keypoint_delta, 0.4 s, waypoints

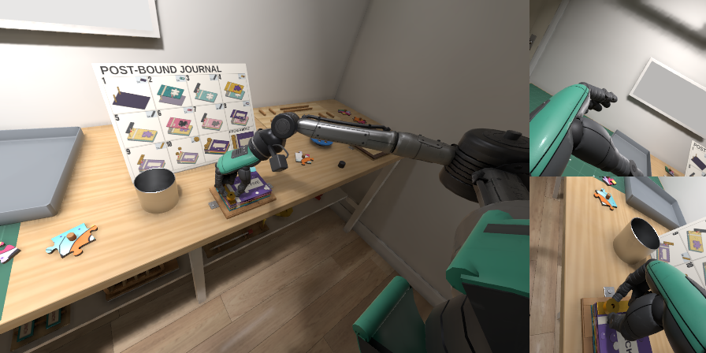R -29 384 372, 1 100 -1, -100 1 -2, 6, tips 12 32 124, 16 61 125, 6 45 69, -10 42 62, -21 40 56. L -470 154 -114, 17 14 98, 89 41 -21, 96, tips 15 12 123, 21 -106 124, 4 -106 125, -13 -107 122, -28 -104 102. Base. Head -37 29. Camera 440, 10 64 76, 99 -15 0

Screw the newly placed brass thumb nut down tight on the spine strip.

R500500499509499499492500499t503494500i499506500m500500499r500500500l500500500 L500500500 B500500500
